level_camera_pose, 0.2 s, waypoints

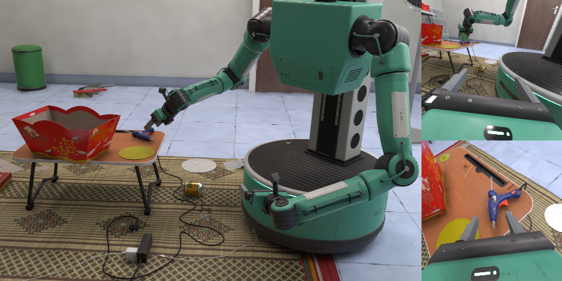R -249 621 1827, -61 68 40, 58 3 81, 63. L 169 656 1305, -25 7 97, 96 10 24, 110. Camera 968, 0 35 94, 100 -1 0
R438655707439568540558503581063 L542664576475507597596510524110

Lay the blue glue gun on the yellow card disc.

R438656706444570544562500578063
